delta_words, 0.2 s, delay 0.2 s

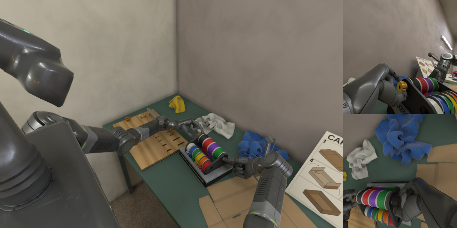R 231 645 503, -82 32 48, 48 83 27, 16, tips 14 24 124, 15 66 125, 7 45 63, -10 41 56, -22 42 51. L 126 641 675, 66 39 -64, -71 61 -37, 15, tips 16 -26 124, 15 -67 125, 7 -45 63, -10 -43 56, -22 -42 51. Base. Camera 741, -2 60 80, 100 3 0

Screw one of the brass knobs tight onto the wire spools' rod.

R right 1 near 1 tipnear 4 tipleft 8 close 15t504522494i502483495m500500500r500502499l500500500 L left 1 down 1 away 1 tipaway 4 tipright 7 close 15t499480494i503519494m500501501r500500500l500500500 B500500500
